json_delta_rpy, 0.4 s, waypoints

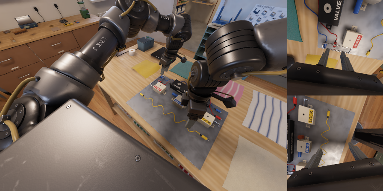R 366 -24 179, -6 -12 -99, -96 -26 9, 84. L 647 202 121, 2 10 -99, -98 22 0, 36. Base. Camera 114 39 560, 51 32 -80, 53 -85 0

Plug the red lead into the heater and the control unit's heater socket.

{"right": {"position": {"x": 30.9, "y": -29.2, "z": -8.4}, "rotation": {"roll": -4.0, "pitch": -6.5, "yaw": -45.2}, "grip": 0.67}, "left": {"position": {"x": -0.8, "y": -4.5, "z": -20.1}, "rotation": {"roll": -1.2, "pitch": 0.3, "yaw": 0.2}}}
